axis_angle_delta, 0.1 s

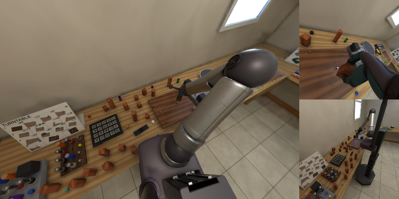R 455 -230 254, 0 -1 -100, 84 -55 0, 35, tips 16 20 124, 24 70 126, 6 70 125, -10 43 56, -22 41 51. Base. Camera 12 136 926, 56 -13 -82, -23 -97 0

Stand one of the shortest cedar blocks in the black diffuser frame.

position: 0.4 8.7 -0.4; rotation: 0.08 -0.01 1.00 6.5; gripper: 2.0; thumb: 0.1 2.0 -0.4; index: -0.1 -1.0 -0.3; middle: 0.0 -1.0 -0.4; ring: 0.0 -0.1 0.0; little: 0.1 0.0 0.0
base: 0.0 0.0 0.0
